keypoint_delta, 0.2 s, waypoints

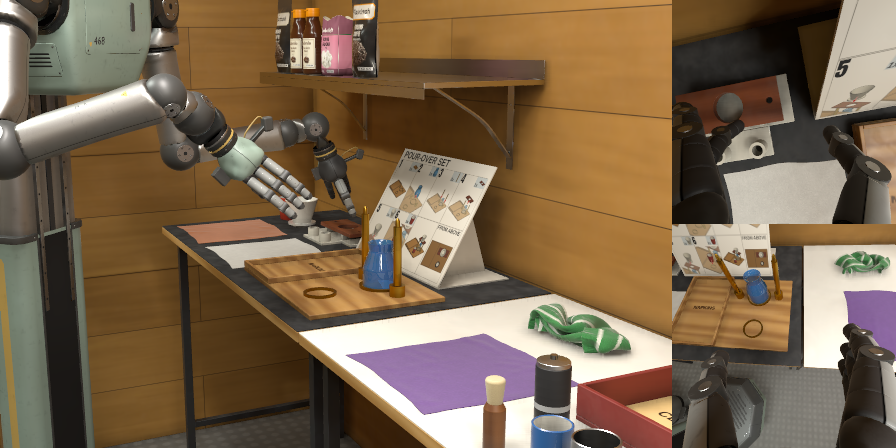R -112 278 1626, 61 71 36, 51 -1 -86, 126, tips 0 -75 145, 23 74 147, 0 74 147, -23 74 147. L 28 419 2309, 36 92 15, 17 9 -98, 92, tips 0 56 145, 23 -98 133, 0 -54 147, -23 -102 129. Base. Camera 1333, 0 20 98, 100 1 0

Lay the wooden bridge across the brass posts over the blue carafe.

R500500500i500500500m500500500r500500500 L495507557495502491492506500t500501500i500495495m500500500r500500500 B500500500
